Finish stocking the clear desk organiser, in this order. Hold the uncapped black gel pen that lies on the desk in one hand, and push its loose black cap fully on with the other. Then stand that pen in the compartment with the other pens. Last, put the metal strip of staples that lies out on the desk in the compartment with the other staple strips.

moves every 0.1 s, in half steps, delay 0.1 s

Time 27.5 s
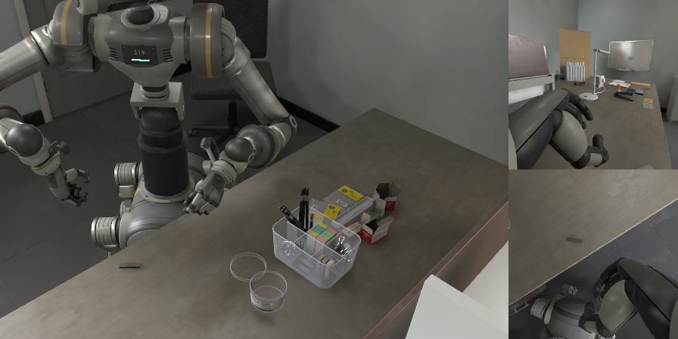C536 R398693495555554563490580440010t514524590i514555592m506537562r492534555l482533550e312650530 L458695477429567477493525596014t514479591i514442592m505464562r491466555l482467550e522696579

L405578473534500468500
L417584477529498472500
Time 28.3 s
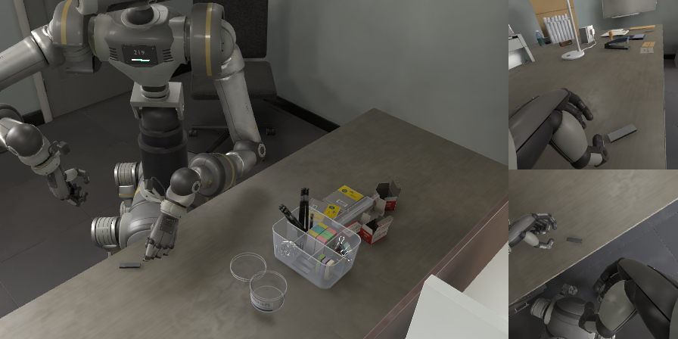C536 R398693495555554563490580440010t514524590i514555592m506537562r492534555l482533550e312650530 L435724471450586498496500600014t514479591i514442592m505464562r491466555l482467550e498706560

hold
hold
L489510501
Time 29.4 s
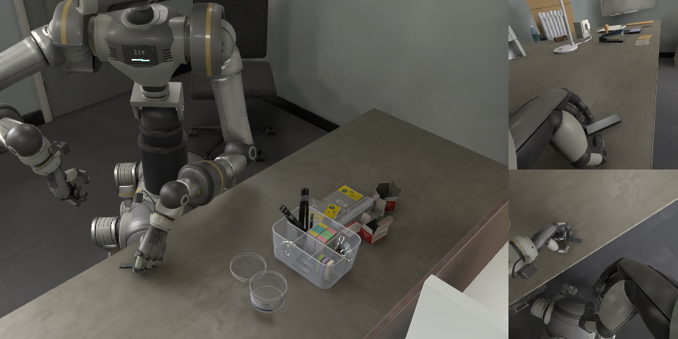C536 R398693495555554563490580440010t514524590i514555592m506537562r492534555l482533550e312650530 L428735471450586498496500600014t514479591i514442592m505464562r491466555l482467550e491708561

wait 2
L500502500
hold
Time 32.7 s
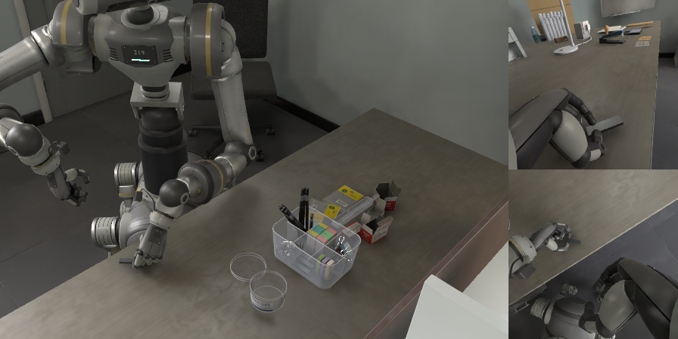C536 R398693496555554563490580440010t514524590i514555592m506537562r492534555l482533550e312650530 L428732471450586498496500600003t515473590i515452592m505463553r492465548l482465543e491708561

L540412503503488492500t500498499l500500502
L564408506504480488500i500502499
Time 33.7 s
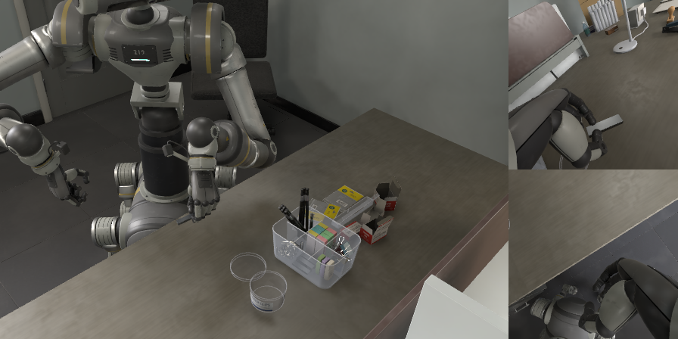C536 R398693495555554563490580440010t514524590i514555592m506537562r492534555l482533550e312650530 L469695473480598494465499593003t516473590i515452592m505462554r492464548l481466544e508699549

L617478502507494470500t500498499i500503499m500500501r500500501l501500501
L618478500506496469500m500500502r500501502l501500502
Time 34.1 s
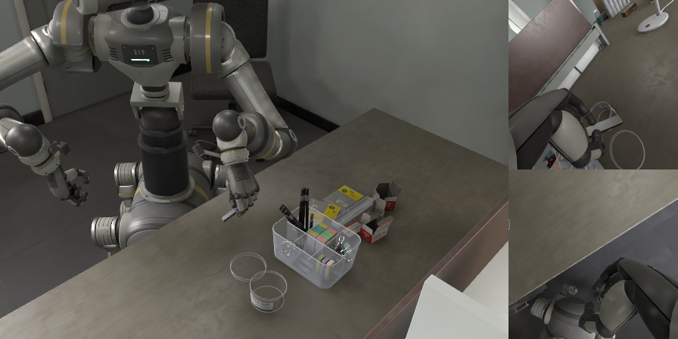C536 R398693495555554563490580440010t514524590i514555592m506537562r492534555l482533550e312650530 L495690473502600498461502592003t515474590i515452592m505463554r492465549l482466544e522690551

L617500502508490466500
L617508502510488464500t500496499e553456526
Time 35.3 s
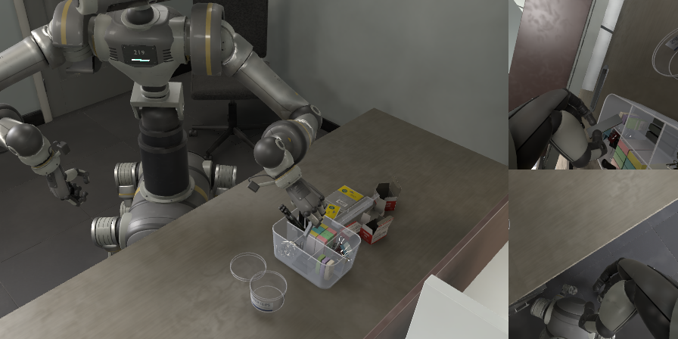C536 R398693495555554563490580440010t514524590i514555592m506537562r492534555l482533550e312650530 L538698474542590512452511587003t515474591i515452592m505463556r492465551l482467546e538679561

L500510500
L498522499499498502500
L498534496
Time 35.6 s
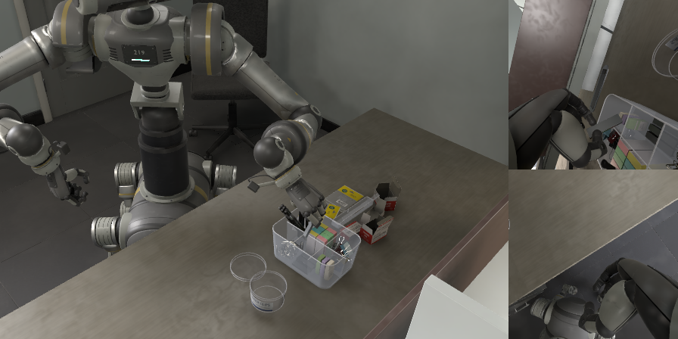C536 R398693495555554563490580440010t514524590i514555592m506537562r492534555l482533550e312650530 L538699474542590512452511587003t515474591i515452592m505463556r492465551l482467546e537679561

L498540496
L500544497
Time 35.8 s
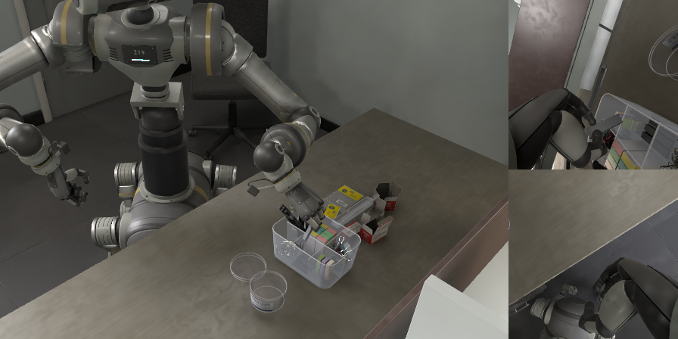C536 R398693495555554563490580440010t514524590i514555592m506537562r492534555l482533550e312650530 L538702473542590512451511587003t515474591i515452592m505463556r492465551l482467546e536680561

L500542497497500500500
L498538499
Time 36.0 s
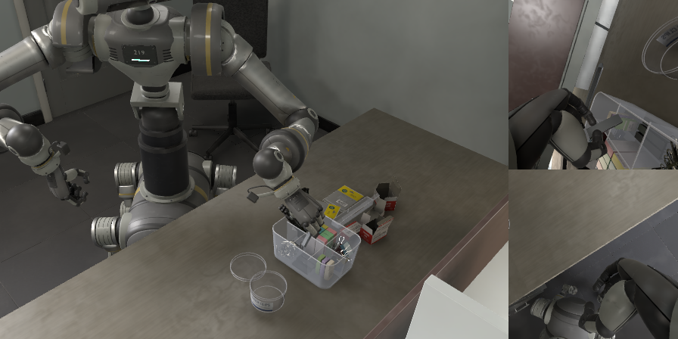C536 R398693495555554563490580440010t514524590i514555592m506537562r492534555l482533550e312650530 L538707473542590512451511587003t515474591i515452592m505463556r492465551l482467546e535682562

L500532500
L500524500
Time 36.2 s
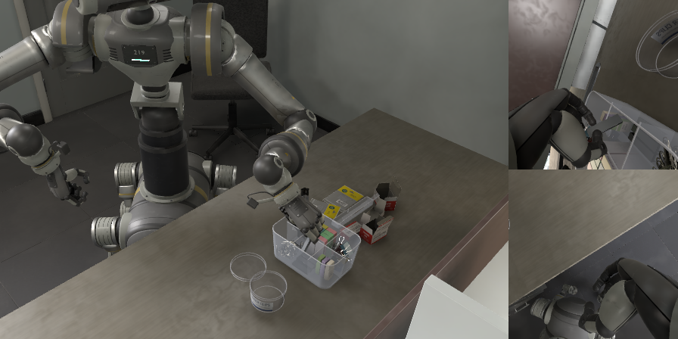C536 R398693495555554563490580440010t514524590i514555592m506537562r492534555l482533550e312650530 L537711473541590511451512586003t515474591i515452592m505463556r492465551l482467546e534683563

L500514500t500497498i500502499
L500506500t500499500i500501500
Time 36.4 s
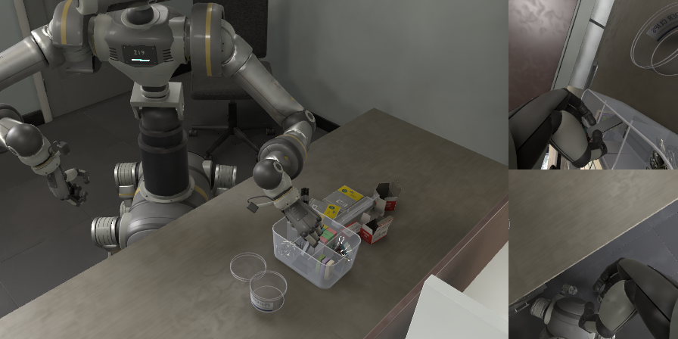C536 R398693495555554563490580440010t514524590i514555592m506537562r492534555l482533550e312650530 L537714473541590511451512586003t515474591i515452592m505463556r492465551l482467546e534684563

Lt500501500i500499500
hold
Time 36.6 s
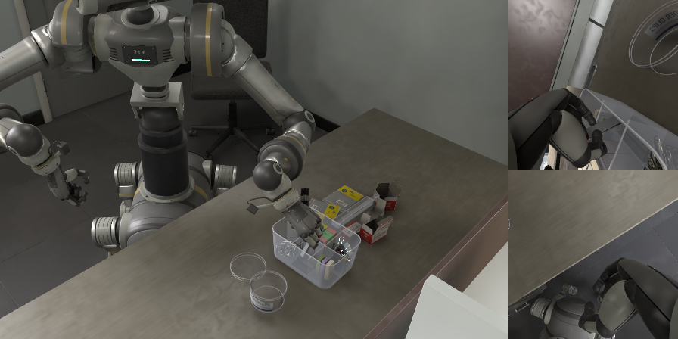C536 R398693495555554563490580440010t514524590i514555592m506537562r492534555l482533550e312650530 L537715473541590511451512586003t515473591i515452592m505463556r492465551l482467546e533684564

Lt500502500i500499500
Lt499503500i499495500m500500502r500500501l500500501
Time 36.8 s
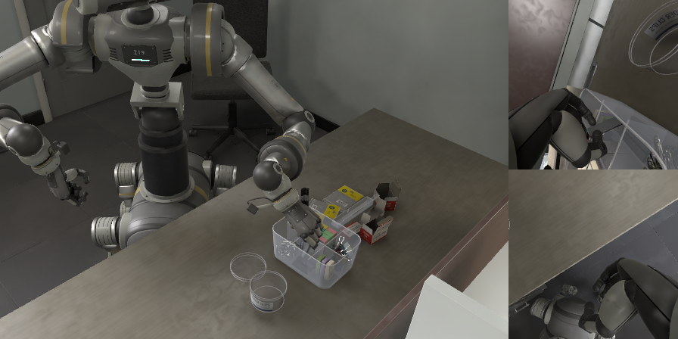C536 R398693495555554563490580440010t514524590i514555592m506537562r492534555l482533550e312650530 L537715473541590511451512586004t515474591i515452592m505463556r492465551l482467546e533684564

Lt499505500i499493500m500500504r500500502
Lt499503500m500500504r500500502l500500501
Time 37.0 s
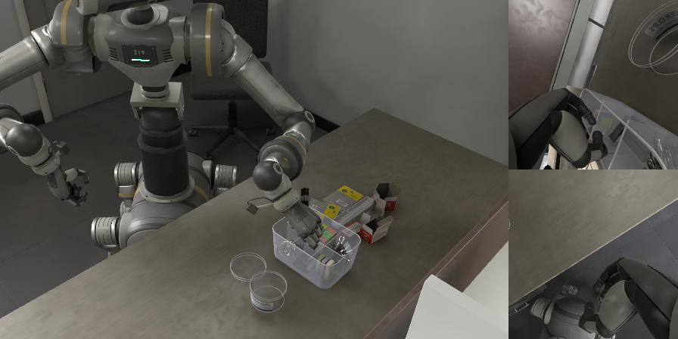C536 R398693495555554563490580440010t514524590i514555592m506537562r492534555l482533550e312650530 L537715473541590511451512586006t515475591i515450592m505464557r492465551l482467546e533685564

Lt500500499m500500503l500500501
Lm500500502r500500502l500500501
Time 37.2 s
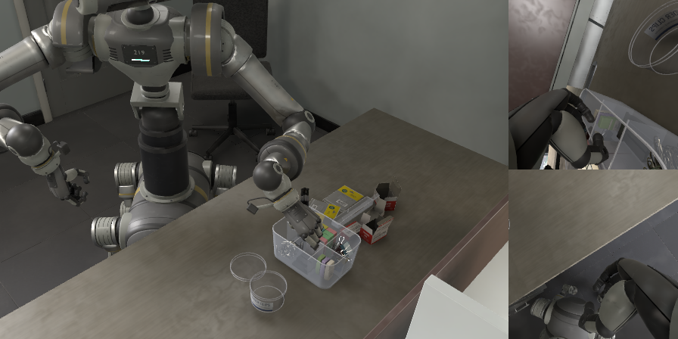C536 R398693495555554563490580440010t514524590i514555592m506537562r492534555l482533550e312650530 L537715473541590511451512586011t514478591i514445592m505464560r492465552l482467547e533684564

Lt500499500l500500501
Lm500500501r500501502l501501502
hold
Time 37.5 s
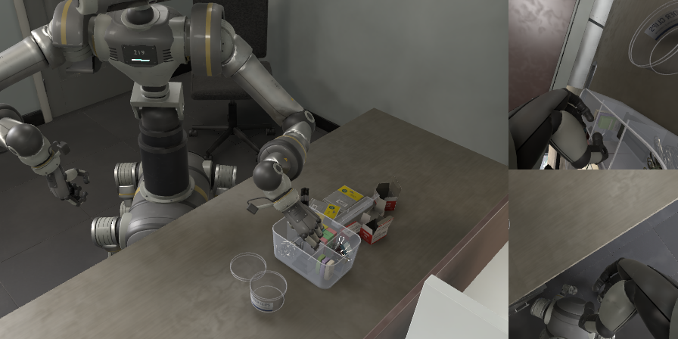C536 R398693495555554563490580440010t514524590i514555592m506537562r492534555l482533550e312650530 L537715473541590511451512586010t514477591i514444592m505464562r492466555l482467549e533684564

Ll500500501
Ll500500501
L500498500
L500488500
L500470500
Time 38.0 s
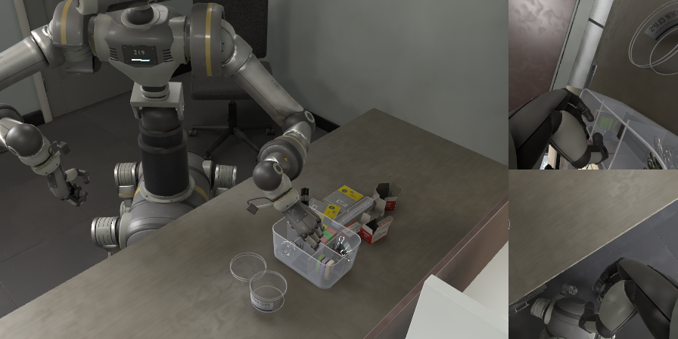C536 R398693495555554563490580440010t514524590i514555592m506537562r492534555l482533550e312650530 L537715473541590511451512586010t514477591i514444592m505464562r492466555l482467550e533684564

L500444500
L500422503e519472485
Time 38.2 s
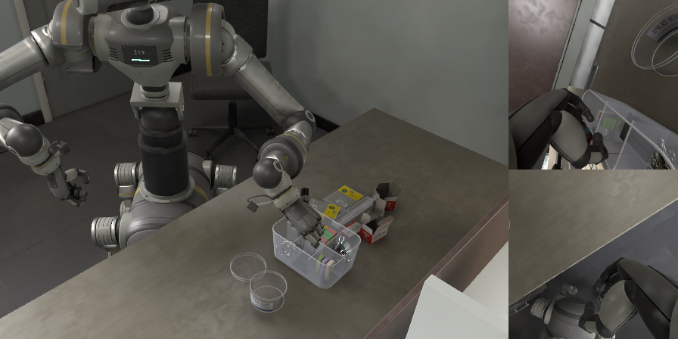C536 R398693495555554563490580440010t514524590i514555592m506537562r492534555l482533550e312650530 L537712473541590511451512587010t514477591i514444592m505464562r492466555l482467550e534684563

L498412506
L493408512
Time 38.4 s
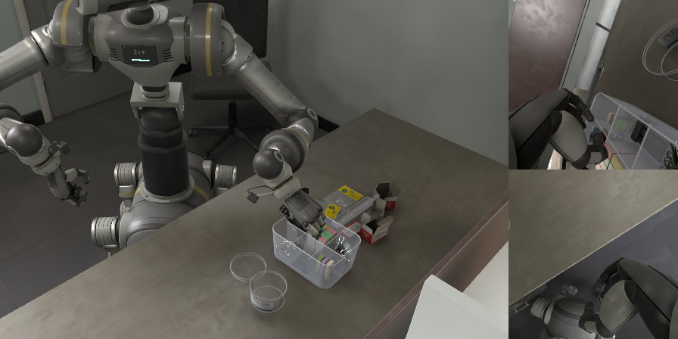C536 R398693495555554563490580440010t514524590i514555592m506537562r492534555l482533550e312650530 L537704473541590511451512586010t514477591i514444592m505464562r492466555l482467550e536681562

L484414528
L476424542
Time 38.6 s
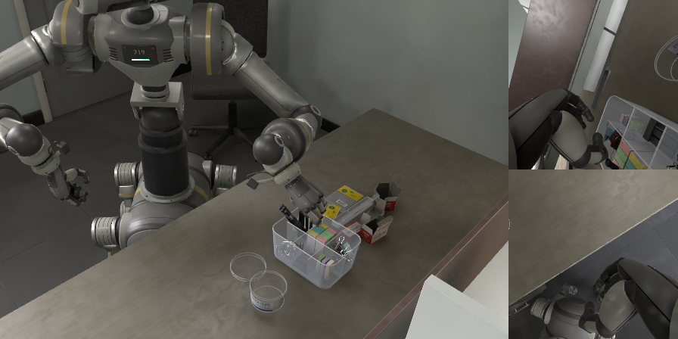C536 R398693495555554563490580440010t514524590i514555592m506537562r492534555l482533550e312650530 L537694474541590511451512586010t514477591i514444592m505464562r492466555l482467550e538678560

L469438554
L467452560
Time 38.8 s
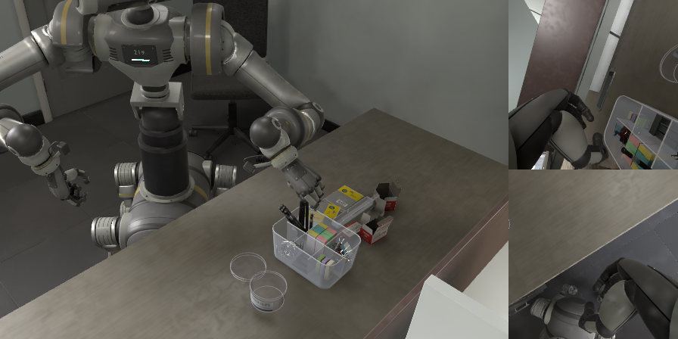C536 R398693495555554563490580440010t514524590i514555592m506537562r492534555l482533550e312650530 L534685479541590511451512587010t514477591i514444592m505464562r492466555l482467550e539676560

L472470549
L481482531
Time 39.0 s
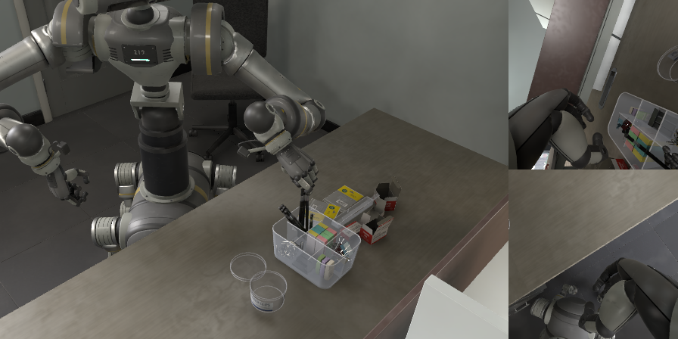C536 R398693495555554563490580440010t514524590i514555592m506537562r492534555l482533550e312650530 L531680485541590510451512587010t514477591i514444592m505464562r492466555l482467550e540675562

L492492514
hold
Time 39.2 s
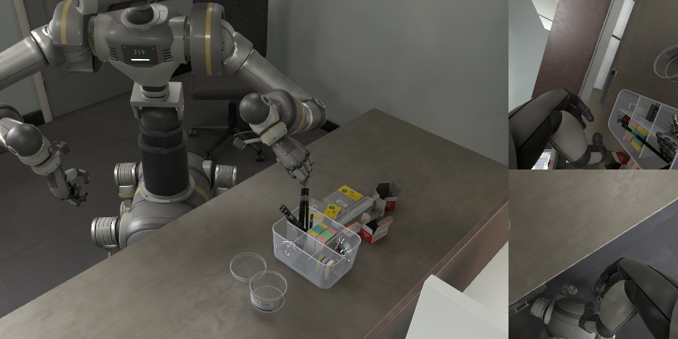C536 R398693496555554563490580440010t514524590i514555592m506537562r492534555l482533550e312650530 L528678489541590510451512587010t514477591i514444592m505464562r492466555l482467550e541675562

hold
hold
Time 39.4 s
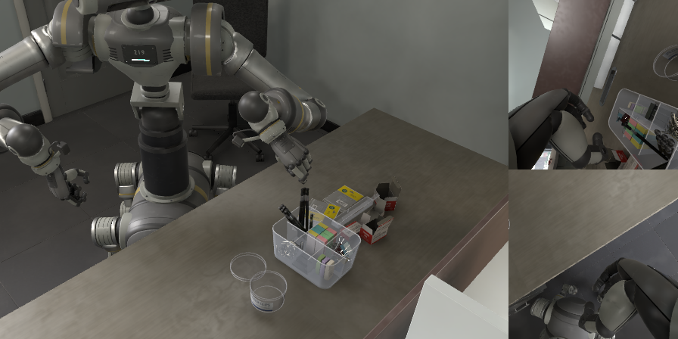C536 R398693495555554563490580440010t514524590i514555592m506537562r492534555l482533550e312650530 L528677489541590511451512586010t514477591i514444592m505464562r492466555l482467550e541675562

hold
hold
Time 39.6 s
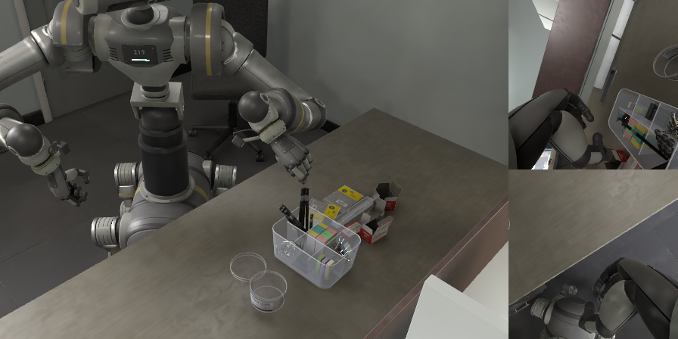C536 R398693496555554563490580440010t514524590i514555592m506537562r492534555l482533550e312650530 L528677489541590511451512586010t514477591i514444592m505464562r492466555l482467550e541675562

hold
hold
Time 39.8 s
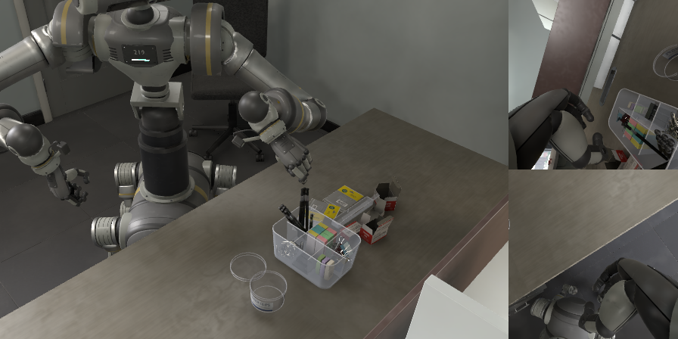C536 R398693495555554563490580440010t514524590i514555592m506537562r492534555l482533550e312650530 L528677489541590511451512586010t514477591i514444592m505464562r492466555l482467550e541675562

hold
hold
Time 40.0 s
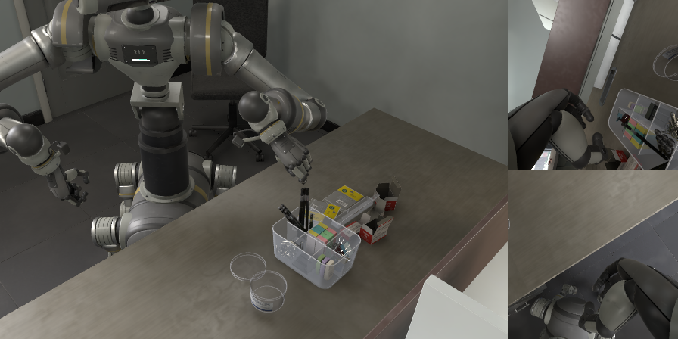C536 R398693495555554563490580440010t514524590i514555592m506537562r492534555l482533550e312650530 L528677489541590511451512586010t514477591i514444592m505464562r492466555l482467550e541675562

done
